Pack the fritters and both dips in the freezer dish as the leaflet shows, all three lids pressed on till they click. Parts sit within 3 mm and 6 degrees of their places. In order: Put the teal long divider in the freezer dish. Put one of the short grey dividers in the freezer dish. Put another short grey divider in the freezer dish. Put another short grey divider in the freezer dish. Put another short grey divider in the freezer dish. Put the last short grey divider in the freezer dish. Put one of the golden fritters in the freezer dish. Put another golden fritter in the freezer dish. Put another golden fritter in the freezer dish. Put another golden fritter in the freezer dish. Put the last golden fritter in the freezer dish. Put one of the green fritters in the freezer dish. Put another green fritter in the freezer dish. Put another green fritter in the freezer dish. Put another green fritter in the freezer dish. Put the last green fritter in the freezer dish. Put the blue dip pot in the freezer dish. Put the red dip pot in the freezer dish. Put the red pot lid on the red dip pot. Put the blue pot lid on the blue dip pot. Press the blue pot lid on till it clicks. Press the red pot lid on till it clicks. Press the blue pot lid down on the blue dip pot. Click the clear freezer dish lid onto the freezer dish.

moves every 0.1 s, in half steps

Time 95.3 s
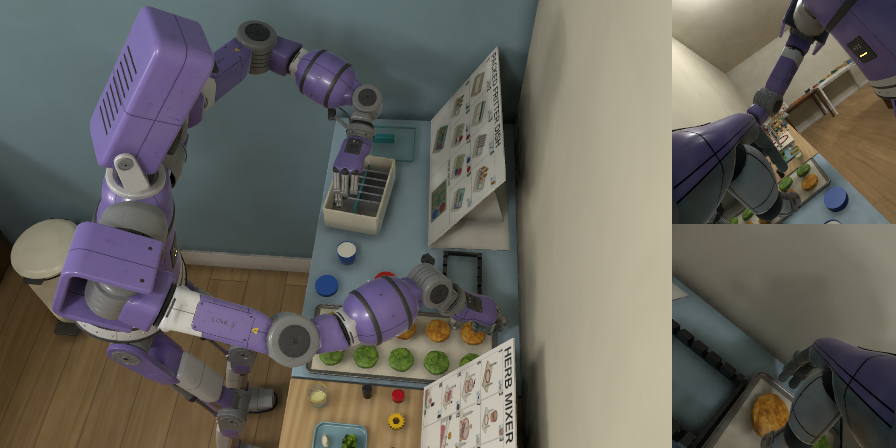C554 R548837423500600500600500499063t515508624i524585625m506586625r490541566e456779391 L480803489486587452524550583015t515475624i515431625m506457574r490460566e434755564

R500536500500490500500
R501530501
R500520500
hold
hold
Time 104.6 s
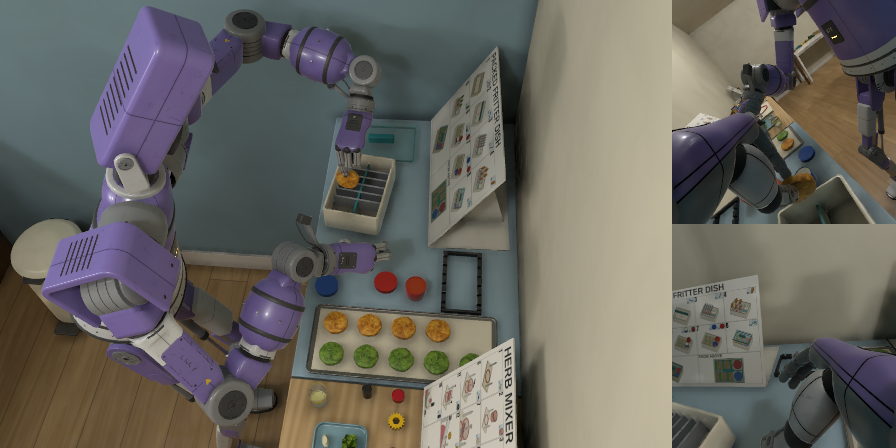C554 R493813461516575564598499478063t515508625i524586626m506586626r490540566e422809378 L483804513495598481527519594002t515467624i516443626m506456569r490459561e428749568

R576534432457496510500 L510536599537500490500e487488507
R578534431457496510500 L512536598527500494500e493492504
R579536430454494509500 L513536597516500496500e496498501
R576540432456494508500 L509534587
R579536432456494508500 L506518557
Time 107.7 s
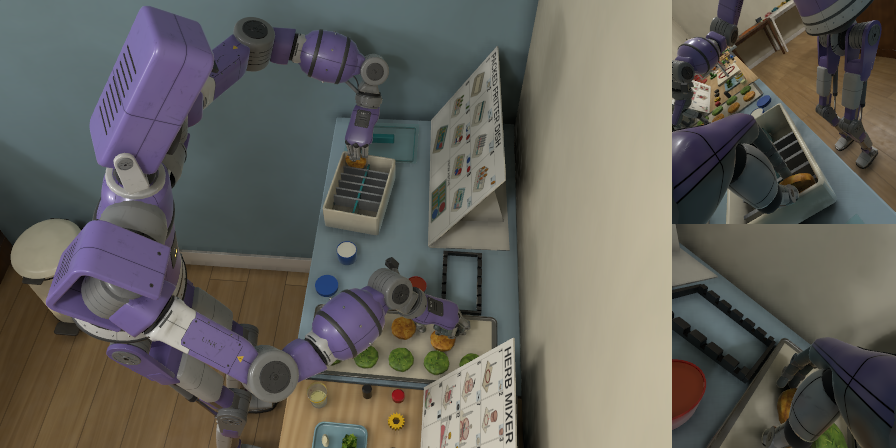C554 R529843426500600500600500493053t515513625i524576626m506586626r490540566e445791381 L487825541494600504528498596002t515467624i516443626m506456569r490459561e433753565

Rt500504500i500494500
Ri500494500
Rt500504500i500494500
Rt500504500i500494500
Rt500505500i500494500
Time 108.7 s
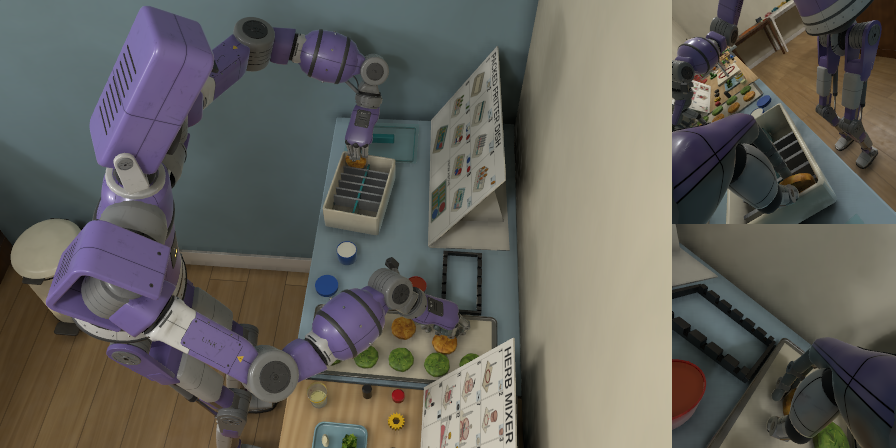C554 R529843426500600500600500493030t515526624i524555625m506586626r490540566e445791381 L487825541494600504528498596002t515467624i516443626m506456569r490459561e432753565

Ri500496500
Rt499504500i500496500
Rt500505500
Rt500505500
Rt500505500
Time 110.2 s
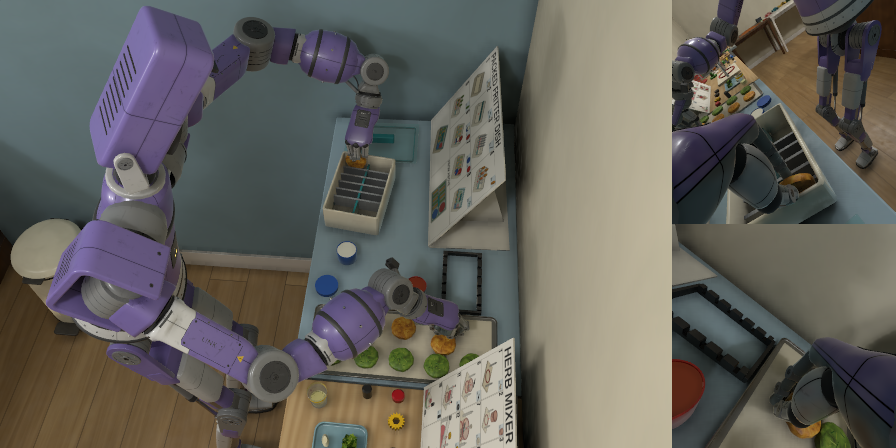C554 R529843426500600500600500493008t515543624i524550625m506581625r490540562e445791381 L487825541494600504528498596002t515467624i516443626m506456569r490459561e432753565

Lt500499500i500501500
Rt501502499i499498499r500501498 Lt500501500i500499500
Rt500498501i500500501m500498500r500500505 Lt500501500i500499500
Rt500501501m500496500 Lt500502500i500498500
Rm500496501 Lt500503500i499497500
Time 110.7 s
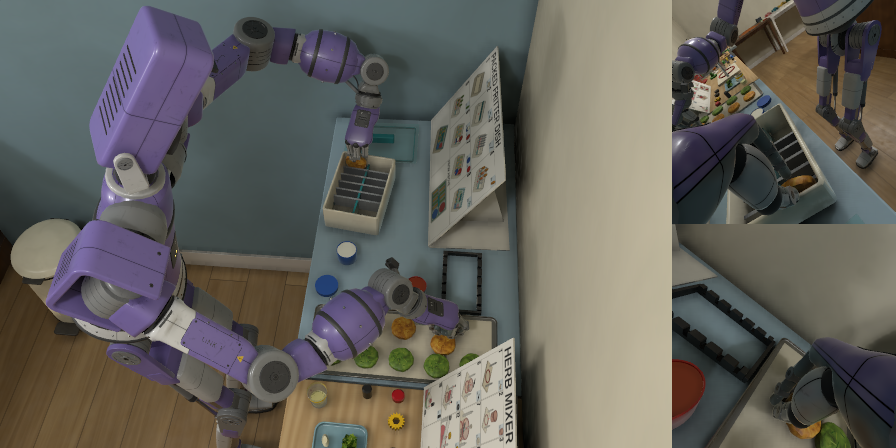C554 R529843426500600500600500493009t514541624i524551626m506579625r490540565e445791381 L487825541494600504528498596005t515469624i516441626m506456569r490459561e432753565

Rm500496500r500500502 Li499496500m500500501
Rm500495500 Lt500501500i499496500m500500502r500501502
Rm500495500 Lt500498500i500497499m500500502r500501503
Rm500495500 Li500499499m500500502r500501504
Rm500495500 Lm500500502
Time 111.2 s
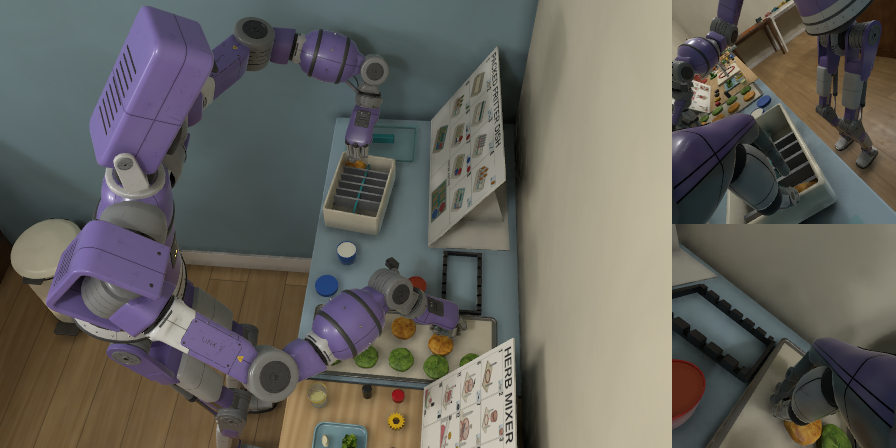C554 R529843426500600500600500493005t514542625i524551626m506572625r490540566e445791381 L487825541494600504528498596007t515469625i515438625m506456572r490460565e432753565

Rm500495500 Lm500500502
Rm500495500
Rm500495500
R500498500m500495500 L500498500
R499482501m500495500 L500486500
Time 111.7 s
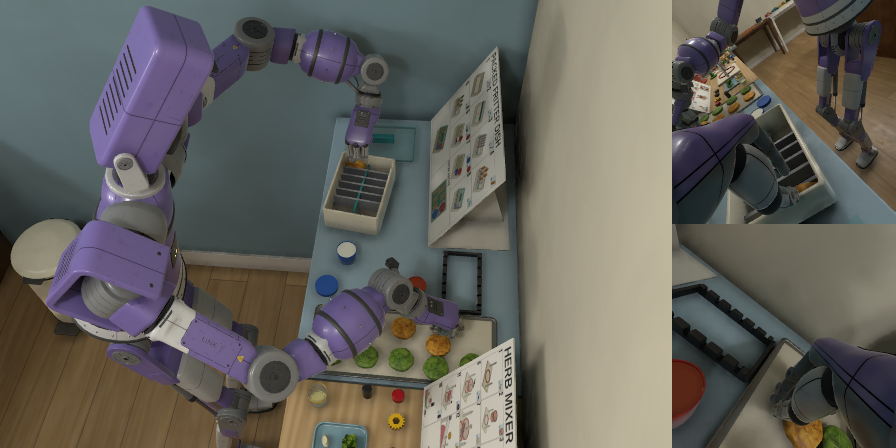C554 R529842426500600500600500493001t514542625i524551626m506564626r490540566e445791381 L487825541494600504528498596007t515469625i515437625m506456574r490460566e432753565

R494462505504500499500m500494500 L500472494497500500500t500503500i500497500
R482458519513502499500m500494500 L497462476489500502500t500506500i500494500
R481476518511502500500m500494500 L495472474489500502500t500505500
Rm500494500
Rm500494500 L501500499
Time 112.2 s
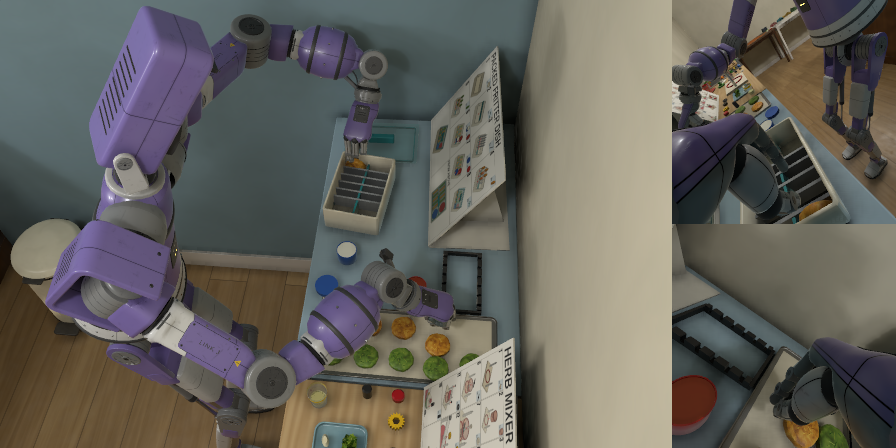C554 R527836429500600506600500492000t514542625i524551626m506556626r490540566e444791378 L486819537493600498528504596015t515474625i516432625m506456574r490460566e431752566

Rm500499499
Rt501506498i499496498m500498498r500500499
Rt501509497i499495498m500497498r500500497
R499498499t501506498i499498499m500499499 L498492483493500501500
R500496497t501493500i501508501m500508501r500500499 L493478452479500503500
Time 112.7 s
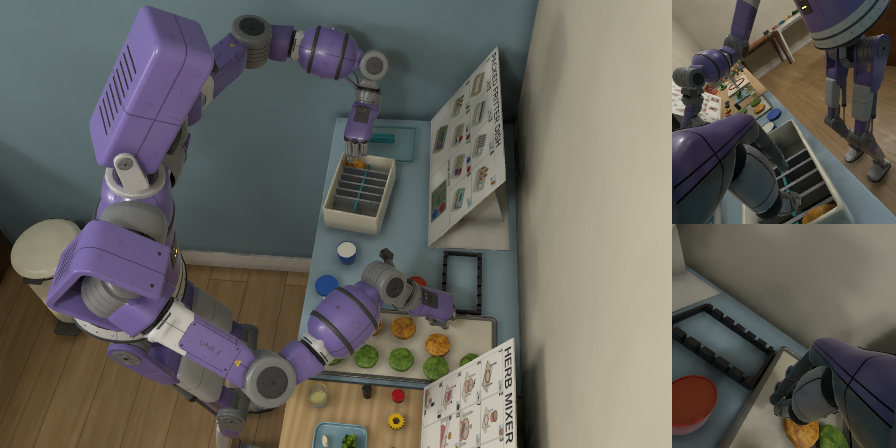C554 R527836429500600506600500492000t514544624i524551626m507554625r490540564e444791378 L486818535492600495528507596015t515474625i515431625m506456574r490460566e431752566

R502494493499502501500t501495500i501507501m500502500r500500502 L489468423466500504500
R502492490497502500500t500488501i501510500m500507501 L488466410462498506500
R502492490t500486500i499514500m500510500r500500502 L488470408459498505500
R500494489t500483500i499514499m500516500 L488472408459498505500
R502496487499502501500t500482500i499517500m500517500 L488474408463498507500e506510495
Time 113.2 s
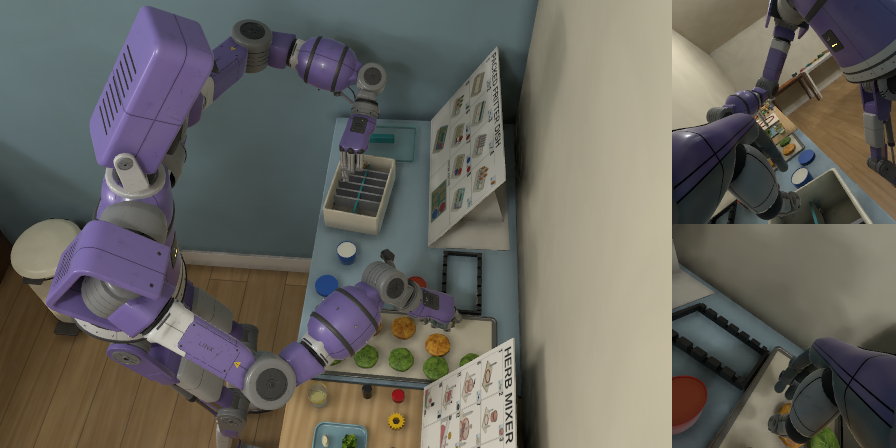C554 R527834426500600504600500491032t515524624i524570626m507571625r490540566e445791377 L483809510488591462525540588016t515475625i515431625m506456574r490460566e431755565

R502496485497502500500t500482500i500517500m500517500 L488474405472498505500e509504495
R502496485497502500500t500487500m500512500 L487474409483498502500
R502496485497502500500 L487474409
R502496485 L489478429497500500500
R502496485497502500500 L496488463
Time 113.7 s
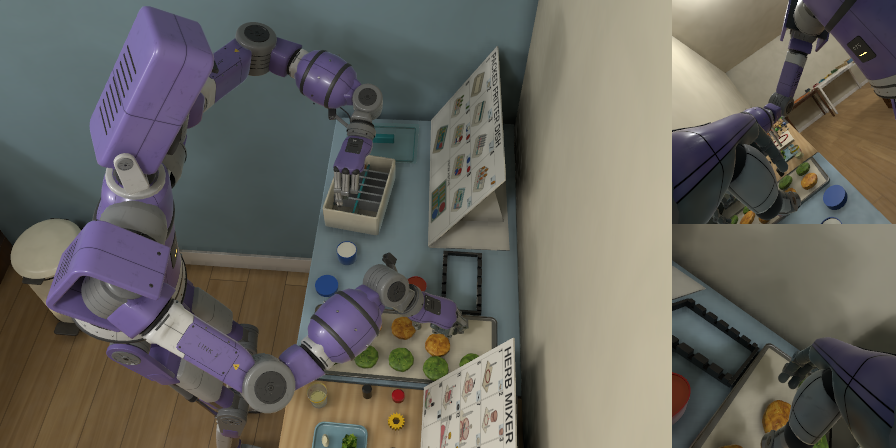C554 R527833422500600502599500490062t515508624i524585626m507585625r490540566e444790375 L480803489486587452524550583016t515475625i515431625m506456574r490460566e434756564

R502498485 L499496490
R503496486497502500500
R501498486
R501498486
R502500487500502500500
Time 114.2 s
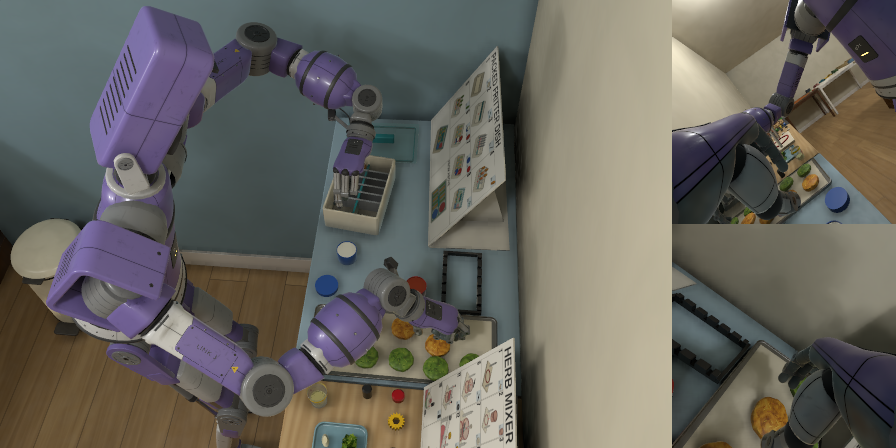C554 R528833419500600501599500488062t515508624i524585626m507585625r490540566e444789374 L480803488486587452524550583016t515475625i515431625m506456574r490460566e434756564

R502498490
R502498493497502500500
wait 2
R500500500
hold
R500506500500494500500
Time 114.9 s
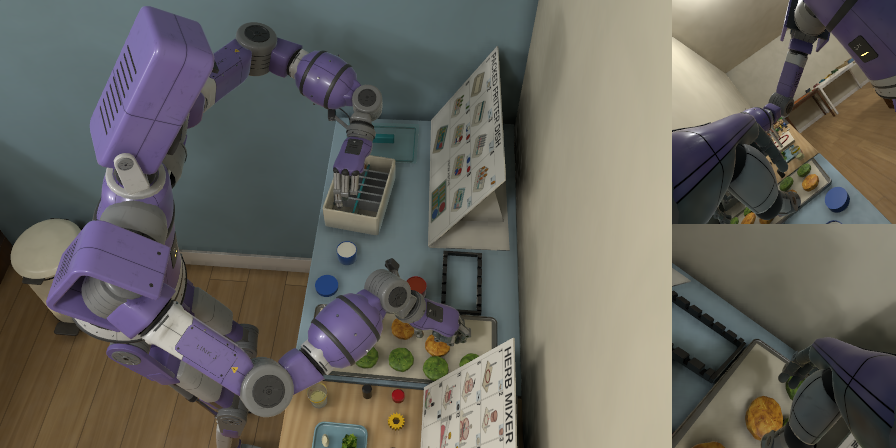C554 R528832417500600500599500487062t515508624i524585626m507585625r490540566e444789373 L480803488486587452524550583016t515475625i515431625m506456574r490460566e434756564

R501518501501482501500
R501528501501476501500
R501532501501476499500
R500534500501482499500
R500536500500490500500
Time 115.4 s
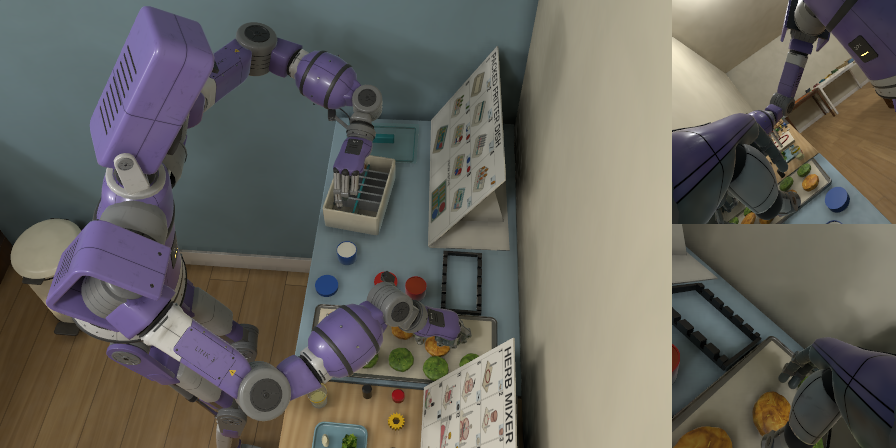C554 R528839417500600500600500505062t515508624i524585626m507586625r490540566e442790372 L480803488486587452524550583016t515475625i515431625m506456574r490460566e434756564

R500530500
hold
Rt500507500i500497500m500495500
hold
R500500500i500496500m500495500
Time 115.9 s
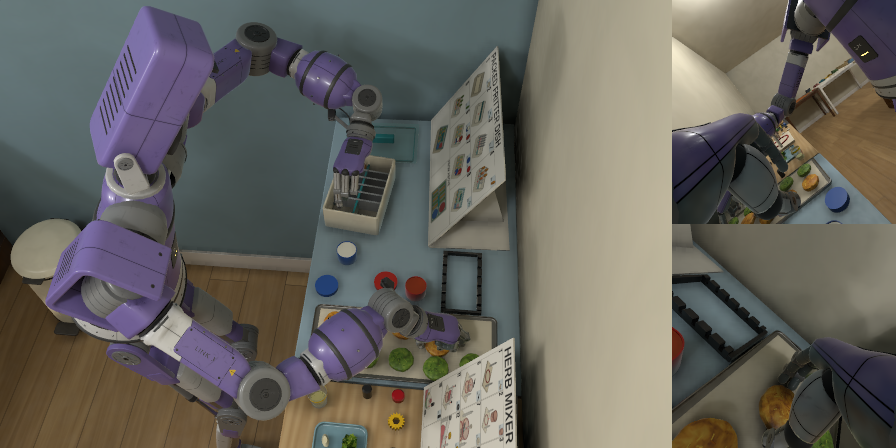C554 R528843417500600500600500506057t515512624i524583626m507583625r490540566e442791373 L480803488486587452524550583016t515475625i515431625m506456574r490460566e434756564

Rt500504500i500496500m500495500
Rt500499500i500495500m499500500
Ri500495500
Ri500494500m500501500
Rt500504500i500499500m500498500
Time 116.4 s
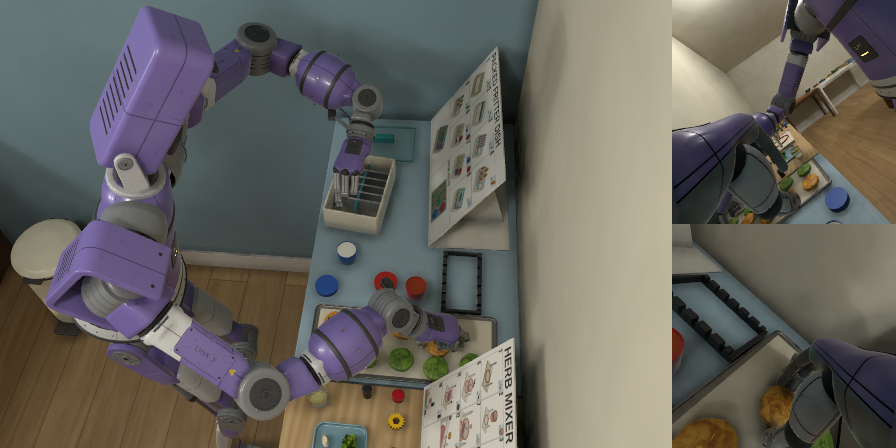C554 R528843417500600500600500506052t515512624i524577626m506581625r490540566e442791373 L480803488486587452524550583016t515475625i515431625m506456574r490460566e434756564

Rt501509499i499498499m500495499r500500498
Rt501510499r500500497
Rt501509499i499495499m500496499r500500497
Rr500500497
Rt500507499r500500497
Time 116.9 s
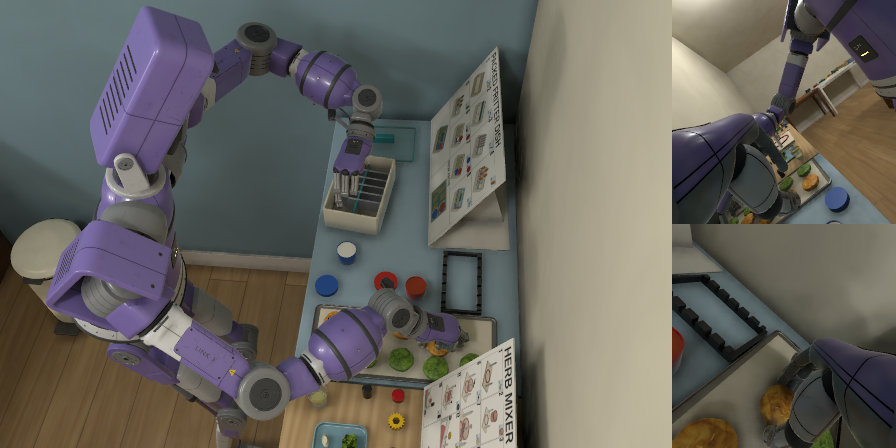C554 R528843417500600500600500506048t515515624i523577625m506579625r490540563e442791373 L480803488486587452524550583016t515475625i515431625m506456574r490460566e434756564

Rr500500497
hold
Rm500496500r500501497
R500490500
R499472501t500507500i500495500r500501498
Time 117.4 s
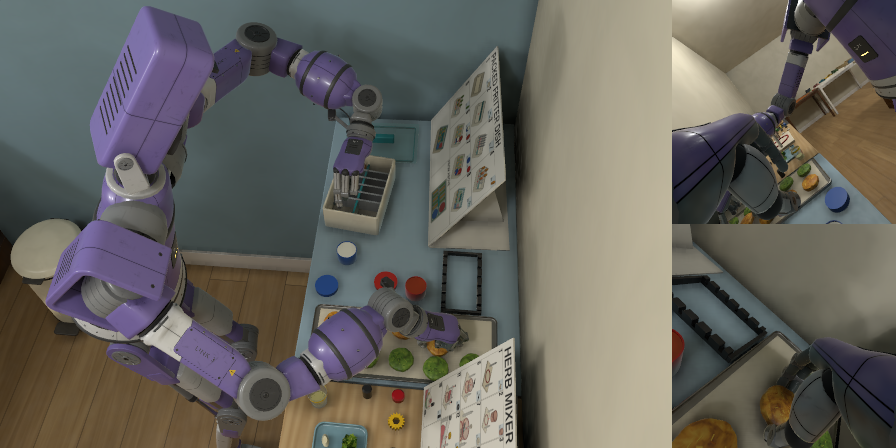C554 R528841417500600500600500506046t515516624i523576625m506577625r490541558e442791372 L480803488486587452524550583016t515475625i515431625m506456574r490460566e434756564

R488456514508502500500
R466456540521508502500t500508499m500496499r500501499e489502483
R445462561532512503500e475516485
R432464577540512502500e465530492
R427466581543514499500e459538497
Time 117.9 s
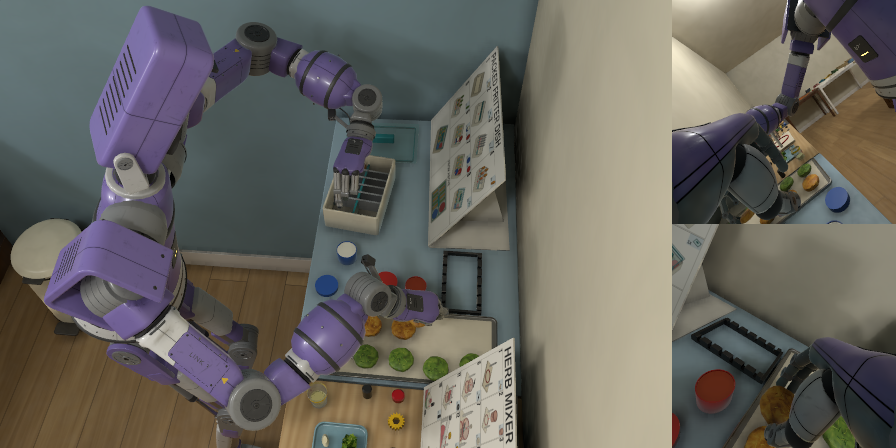C554 R517830432501597525600500498044t515517624i524575626m506577625r490542557e438793369 L480803488486587452524550583016t515475625i515431625m506456574r490460566e434756564

R427472583543514499500
R427470583544514498500
R426472585544512498500
R426474585543514496500
R424474589544514495500
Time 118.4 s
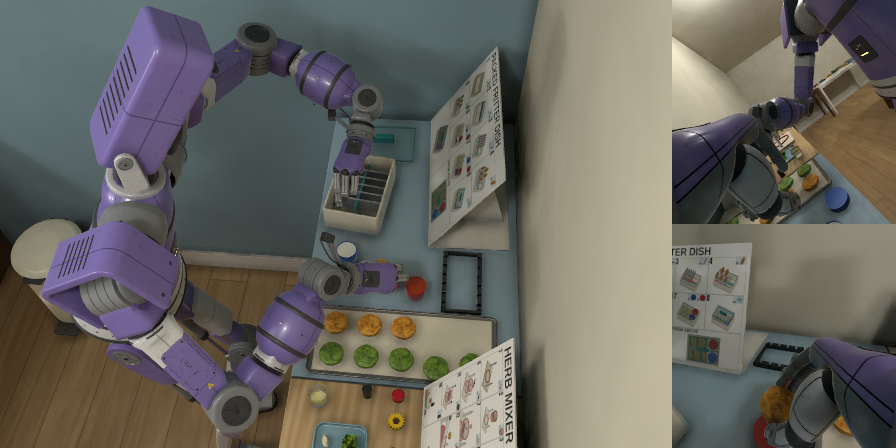C554 R498822455509580559599500485043t515518624i524575626m506577625r490542557e425806373 L480803488486587452524550583016t515475625i515431625m506456574r490460566e434756564

R424472589543514493500
R423474587543514493500
R427476583541512492500e416544559
R432478579540512490500t500507499i500495499m500495499e413538562
R448482562530510491500
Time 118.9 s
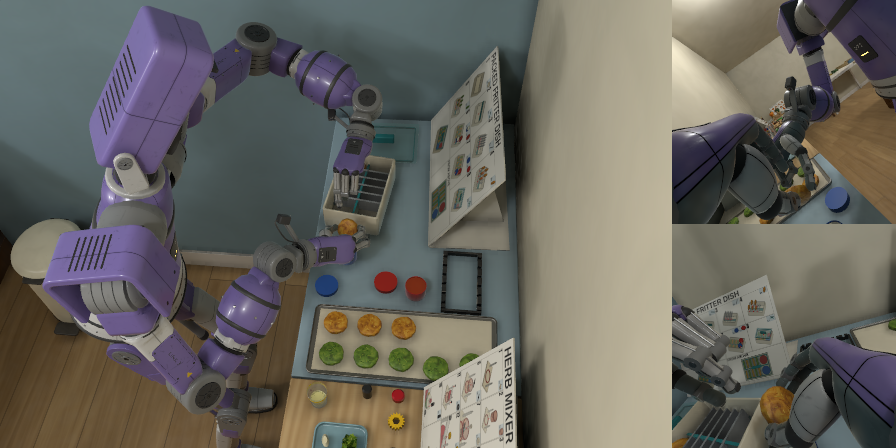C554 R480815477522553582596500473042t515518624i524574625m506576625r490542557e404819388 L480803488486587452524550583016t515475625i515431625m506456574r490460566e434756564

R472492531
R493496510504502499500
hold
hold
R501490507500498500500
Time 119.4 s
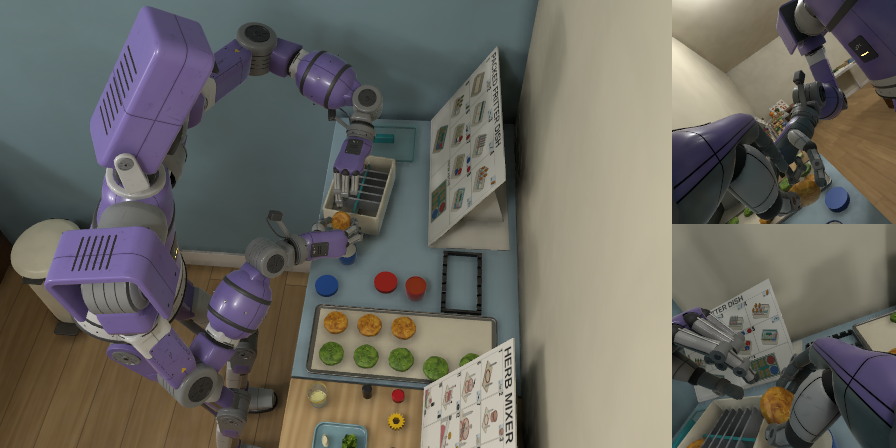C554 R478814480524550583596500472042t514518624i524573625m506575625r490542557e399820393 L480803488486587452524550583016t515475625i515431625m506456574r490460566e434756564

R502478514
R505468520499498499500
R504470519t501508499m500497499 Lt500496500i499502500
R502480511 Lt500494500i499504500
Lt500494500i500504500
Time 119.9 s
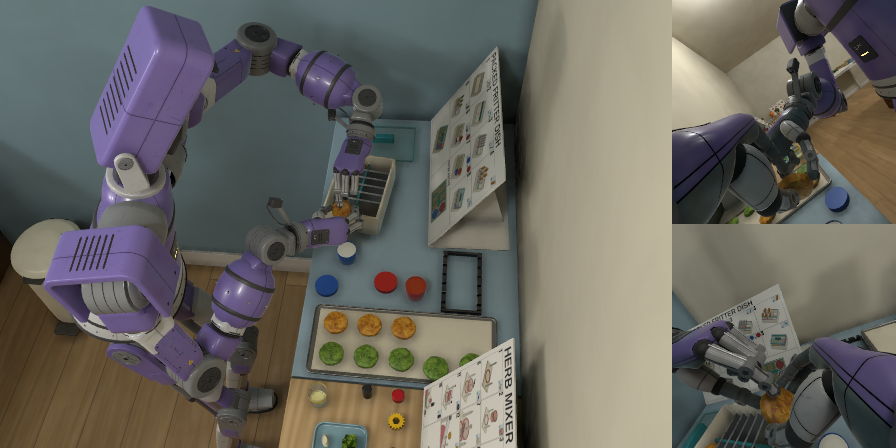C554 R479808484524550583596500473042t515518624i524573625m506575625r490542557e403820397 L480803488486587452524550583010t515470625i515434625m506456574r490460566e434756564

Lt500495500i500505500
Lt500495500i500505500
Lt500495500i501505500
Lt500495500i501505500
Lt500499500i500501500
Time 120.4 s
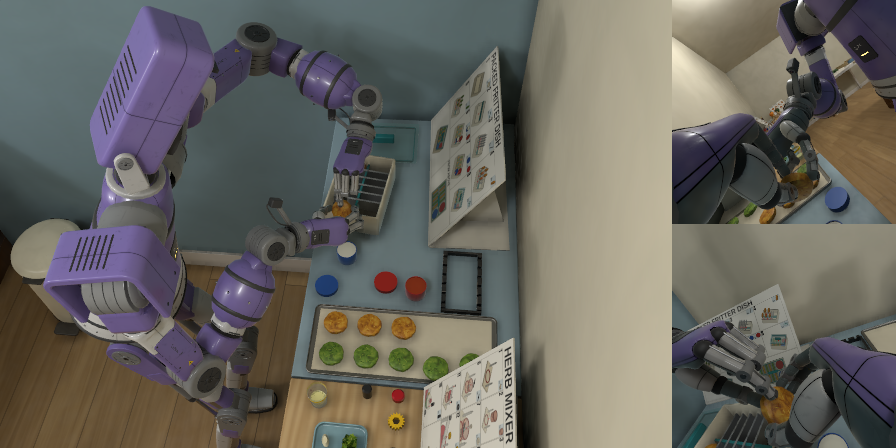C554 R479808484524550583596500473042t515518624i524573625m506575625r490542557e403820397 L480803488486587452524550583003t515465625i516439626m506456574r490460566e434756564

Lt500496498i500503498m500500499r500500499
Lm500500497r500499498
Lt501494498i501505499r500500497
Lm500500497r500500497
Lr500500498
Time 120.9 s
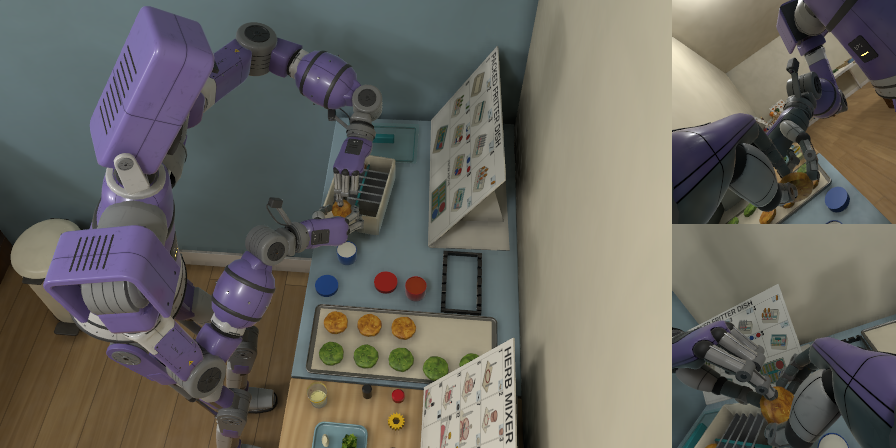C554 R479808484524550583596500473042t515518624i524573625m506575625r490542557e403820397 L480803488486587452524550583002t515465624i516440626m507456570r490460562e434756564

Lr500499499
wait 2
Rt501506500i500497500m500498500
Rt500502500i500499500m500499500
Rt500499500i500501500m500501500
Rt500499500i500501500m500501500
Rt500499500i500502500m500502500
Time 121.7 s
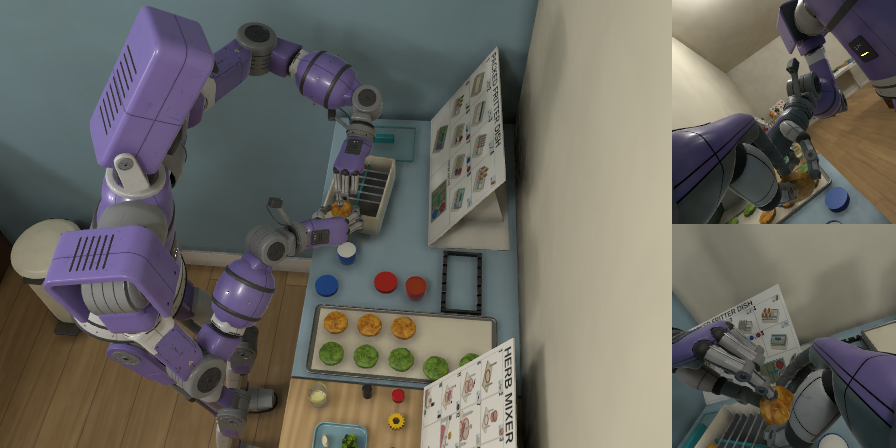C554 R479808484524550583596500473045t515516624i524575625m506577625r490542557e403820397 L480803488486587452524550583001t515465624i516440626m507456570r490459562e434756564

Rt500498500i500502500m500502500
Rt500495500i500507500m500506500r500499501
Rt500492500i500509500m500507500r500499505
Rr500498506
Rt501497500r500499506
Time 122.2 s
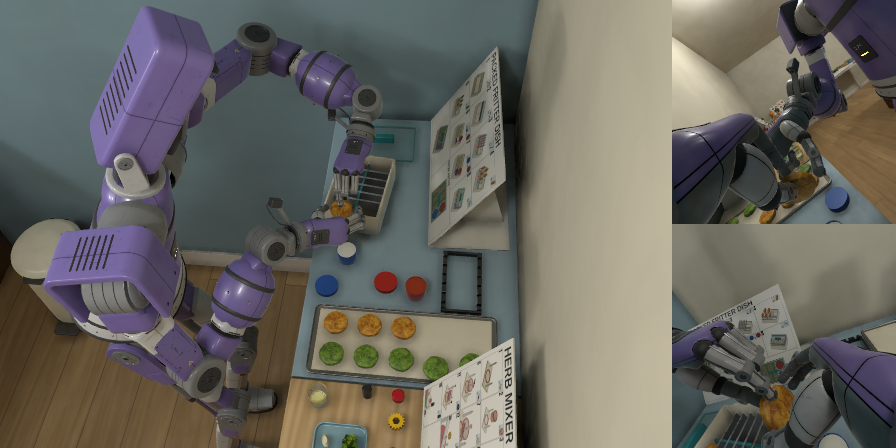C554 R479808484524550583596500473062t514508624i524584626m507585625r490541561e403820397 L480803488486587452524550583001t515464624i516440626m507456570r490459562e434756564

Rr500499504
Rt500501500r500500503
hold
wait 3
R499498499 L500498500
R496496487 L501490504
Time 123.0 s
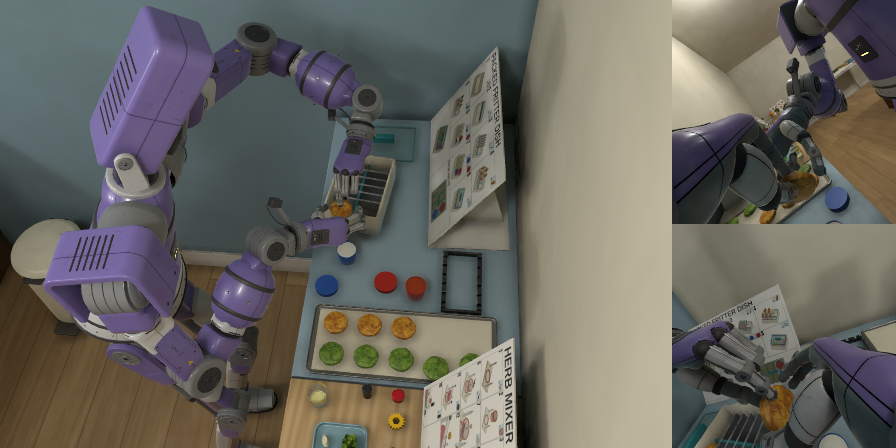C554 R479807483524550583596500473062t515508624i524585625m507585625r490540566e403820397 L480803488486587452524550583001t515464624i516440626m507456570r490459562e434756564

R494496476 L502478509
R492494464e497496465 L504472510
R495496459496500501500 L506476516504500499500
R512502451486498505500 L521496543520500495500
R533514442471496507500 L538514574537500490500
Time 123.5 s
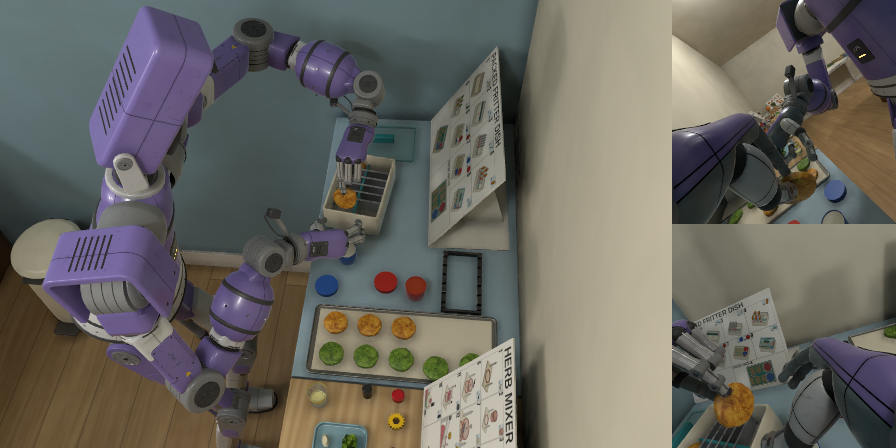C554 R479807473522556580596500474062t515508624i524585625m507585625r490540566e404819389 L483799496489591460525541587001t515464624i516440626m507456570r490459562e433753565

R551526434459494511500 L549532591547500486500e514476495
R558534424451492512500 L551540597552500485500e519476491
R560538423451492512500 L550542595547500486500
R560540423450492511500 L549542594540500490500
R560544423447494511500 L548546597526500493500
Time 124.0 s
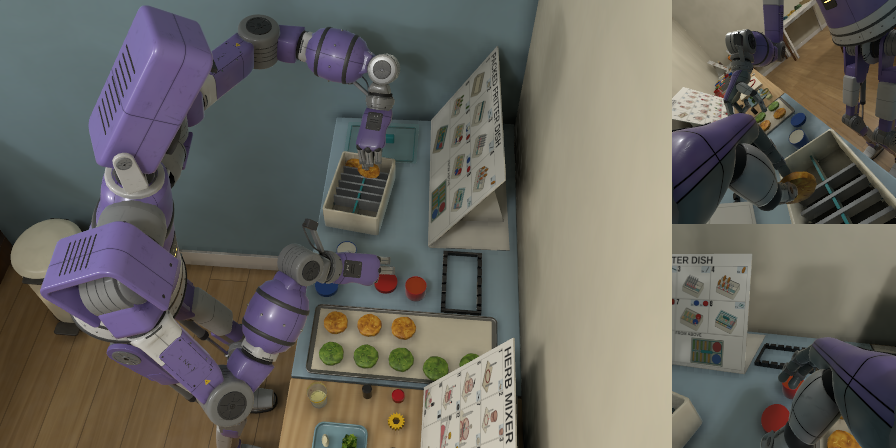C554 R493818452510586550598500480062t515508624i524585625m507585625r490540566e421809378 L497809522499600497527503596001t515464624i516440626m507456570r490459562e437750562

R558542424449494509500 L545538587
R557544426449494509500e553458481 L526524555
R558544424449492509500 L511510520
R554540431453492508500 L500502500503502500500
R546536438459494505500
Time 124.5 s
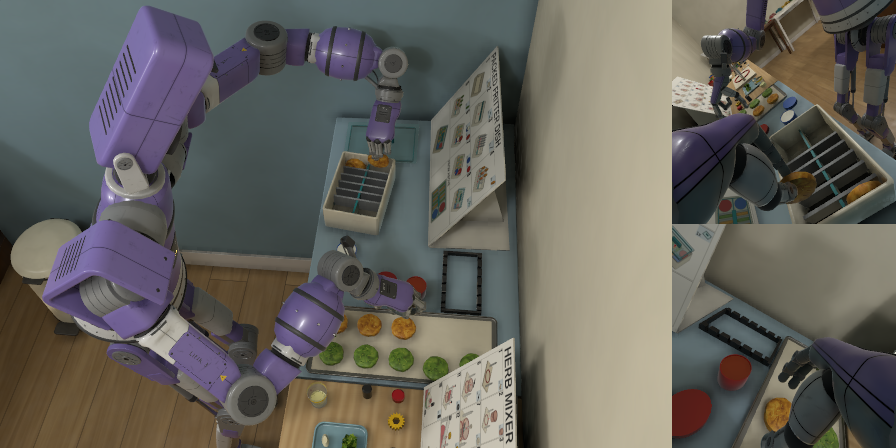C554 R507830432500600508599501487062t515508624i524585625m507585625r490540566e434799374 L501814531500600500528500596001t515464624i516440626m507456570r490459562e441752559

R528524463473498503500 L500500500
hold
R501500499
hold
R500504500 L500504500
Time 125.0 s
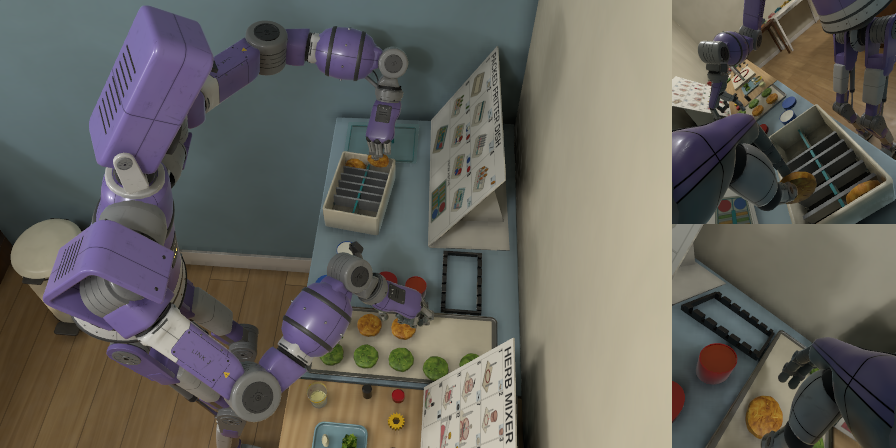C554 R510832428500600500599500487062t515508624i524585625m507585625r490540566e437798375 L501814531500600500528500596001t515464624i516440626m507456570r490459562e441752559

R501524501 L501522501494498503500
R503544503500500497500 L500542503491498505500
R503550503 L500552503
R501544501 L500548500499500501500e513516488
R501528501500500500500 L500546500
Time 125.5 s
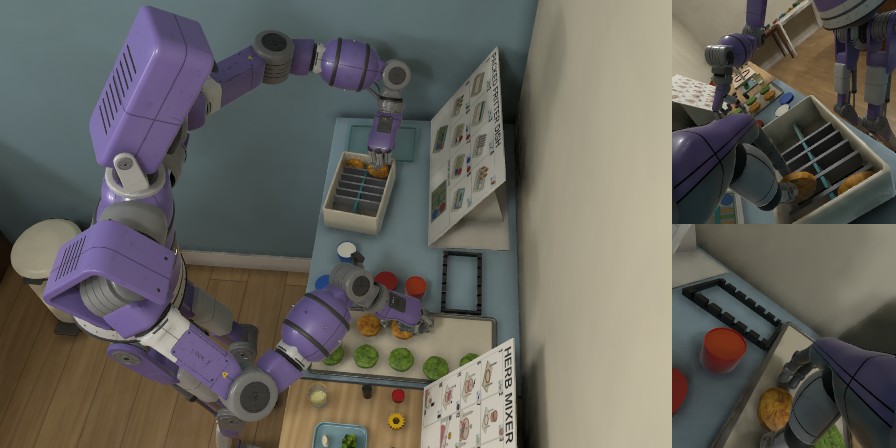C554 R511842428501600500599499487062t515508624i524585625m507585625r490540566e434800376 L501824532497600496527505596001t515464624i516440626m507456570r490459562e444756556

Rt500503500i499497500m500497500 L500540500
R500500500t500505500i499495500m500495500 L500534500
Rt500505500i500495500m500495500 L500526500
Rt500505500i500495500m500495500 L500514500
Rt500504500i500495500m500495500 Lt500497499
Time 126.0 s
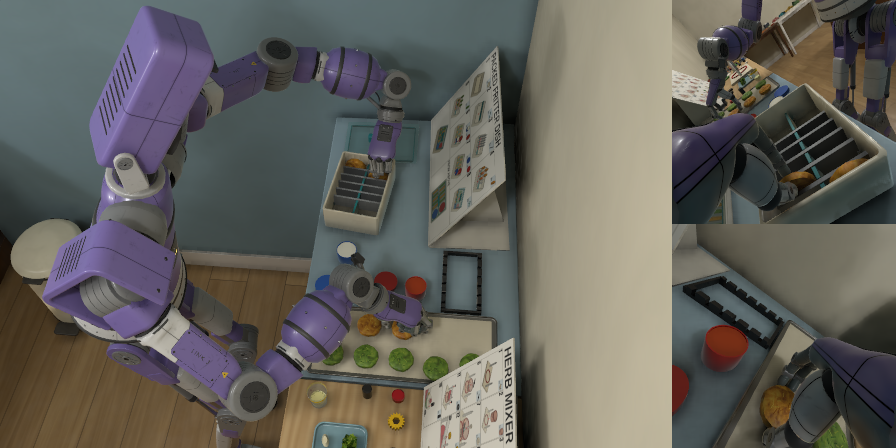C554 R511843429501600500599500487051t515513624i524579626m506580625r490540566e434801376 L501831532497600496527504596001t515464624i516440626m507456570r490459562e445760554

Rt500499500i500495500m499500500 L500502500t500499500i500501500
Ri500498500m500501500 Lt500501500i500499500
Rt500505500m500498500 L500500500t500501500i500499500
Rt501511499i500498499m500495499r500500497 Lt500502500i500498500
Rt501510499 Lt500502500i500498500
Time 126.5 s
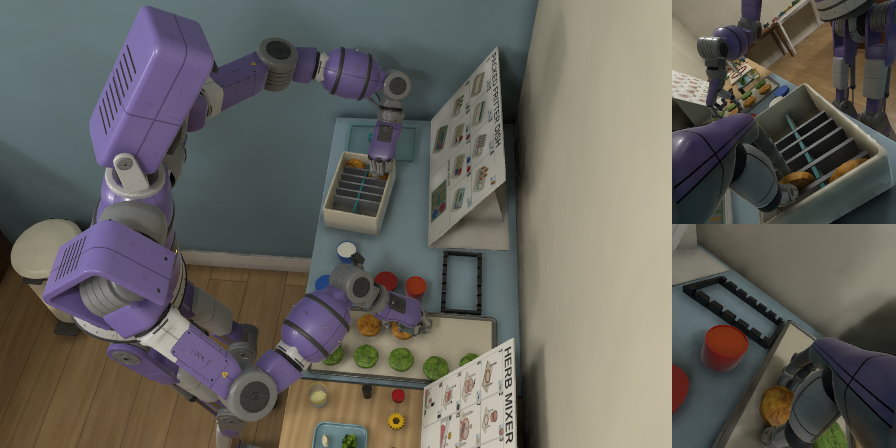C554 R511843428500600500599500487049t515514624i524577625m506579625r490540564e434801376 L501831532497600496527504596004t515466624i516438626m507456570r490459562e445760554

Ri500496499m500495499r500500497
Ri499495500r500500497 Lt500502500m500500502r500500501
Li499500500r500501503
Rt500507499r500500497 Lm500500502r500501503
R500496500 Lm500500502
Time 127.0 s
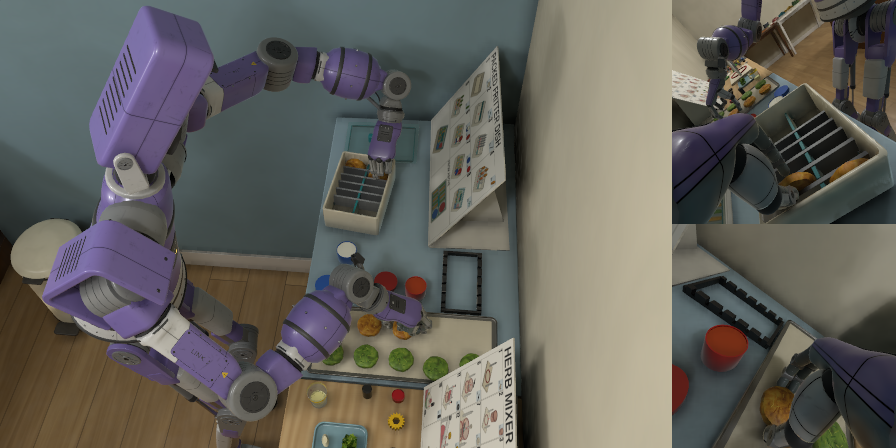C554 R511843428500600500599500487046t515516624i523575625m506577625r490540560e434801376 L501831532497600496527504596006t515468624i515437626m507456572r490460565e445760554

R500480500r500501497 Lt500501500r500500501
R497462506504500499500 L500498500
R483454526517502498500t500508499i500496499m500495499 L500486500
R467456547530504497500r500501499e485510495 L499468499t500503500i500498500
R454460565541506495500e472522499 L495444488t500504500i500497500m500500501
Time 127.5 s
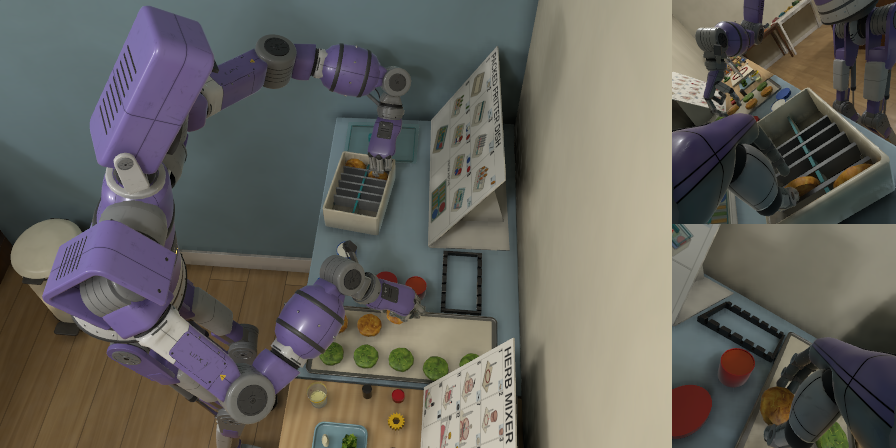C554 R506833436503599515599500485044t515516624i523574625m506576625r490542557e433801376 L501827531497600496527504596009t515470624i515437626m507456573r490460565e444759555

R445460576548508493500e460532504 L487428474t500502500i500498500r500500501
R443464580550508492500e451538512 L473434444497500500500t500504500i500496500
R442464581551506491500e446540518 L459446418493500501500
R441466584553506489500e440542523 L453456405481500506500
R442468581550508489500e436542531 L453462405466500510500
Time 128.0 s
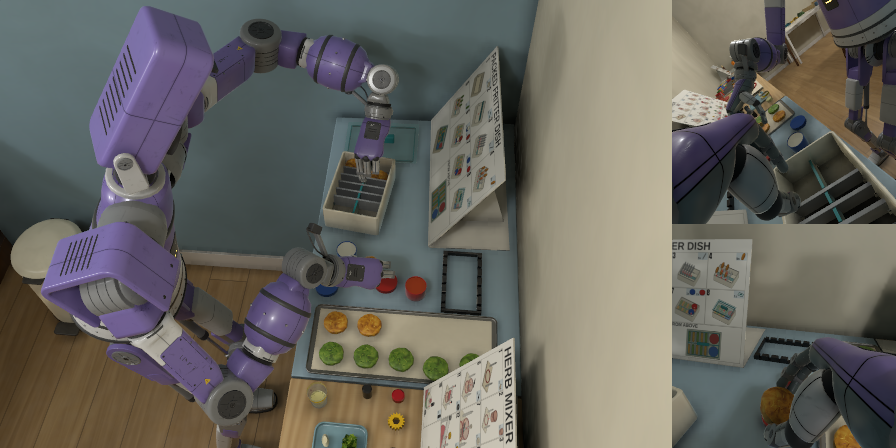C554 R492823458513582556598500478043t515517624i523574625m506576625r490542557e420810379 L492812513495599488527512595015t515475624i515432626m507456574r490460566e437752562

R440468585550508489500e429542541 L453464405456500511500
R441470584550506489500e422538545 L453466408454500512500
R446472580549506488500e420532549 L454468409456500511500
R452474569541506489500e426526547 L459472418460500510500
R470484544526504493500e452514531 L475482449474500507500
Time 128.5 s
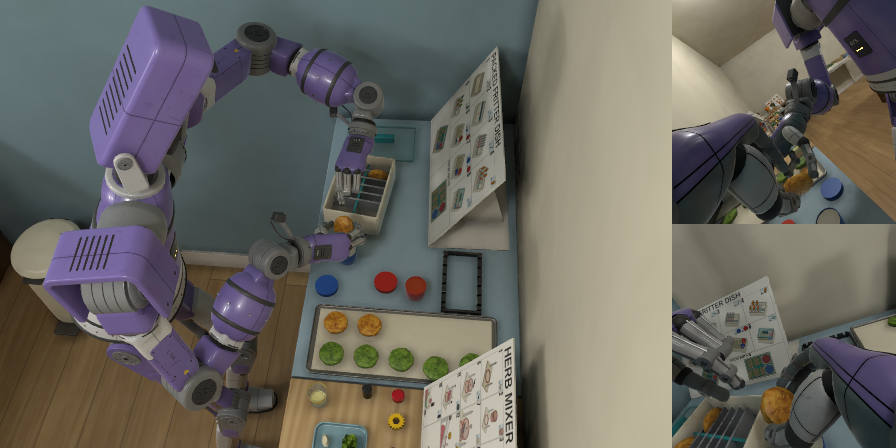C554 R479815478523554581596500473043t515517624i523574625m506575625r490542557e401820391 L481804491487589457525545586016t515475624i515432626m507456574r490460566e434756564

R488494517e481506512 L492494480
hold
hold
hold
hold
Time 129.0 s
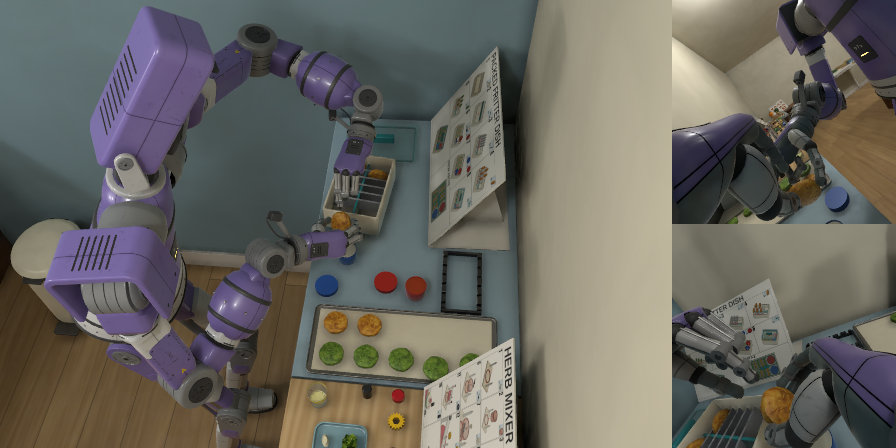C554 R478814480524550583596500472043t515517624i523574625m506575625r490542557e399820392 L480803488486587452524550583016t515475624i515432626m507456574r490460566e434757564

L499500501
hold
L499500501
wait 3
R501488510
R502476517499500499500
R503468521
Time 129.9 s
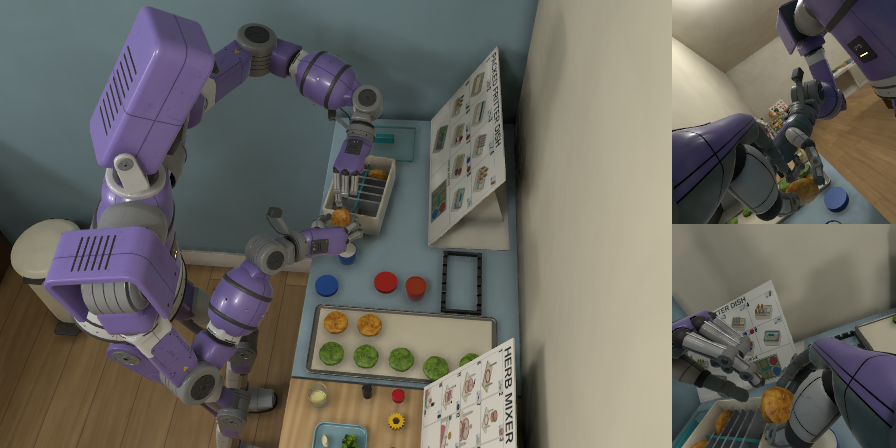C554 R478812481524550583596500472042t515518624i523574625m506575625r490542557e400820394 L480803489486587452524550583016t515475624i515432626m507456574r490460566e434757564

R504470519 Lt501497500i500504500
R502480511 Lt500494500i500506500
R501492504 Li500506500
Lt500495500i500506500
Lt500496500i500506500
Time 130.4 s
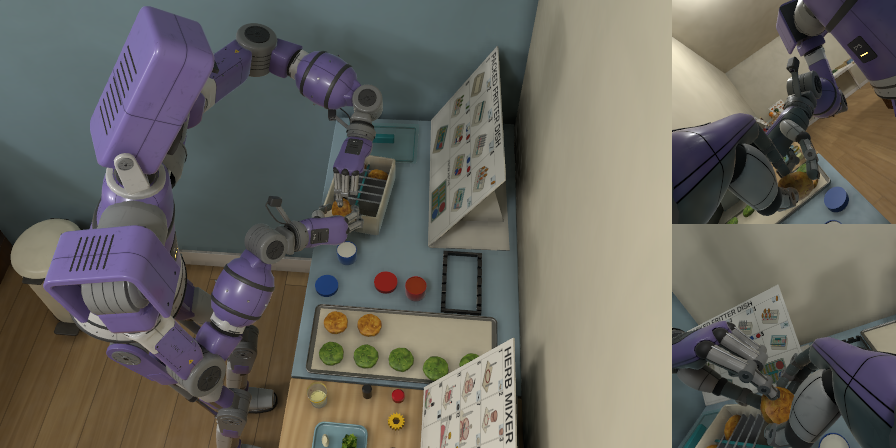C554 R479807484524550583596499472042t515518624i523574625m506575625r490542557e403820398 L480803489486587452524550583006t515469624i515439626m507456574r490460566e434757564

Rt499507499i500496500m500495499r500501500 Lt500496500i501506500
Lt500498500i500502499
Lt500497499i501506498m500500499r500500499
Li501505498m500500497r500500497
Lt500495499i501506499
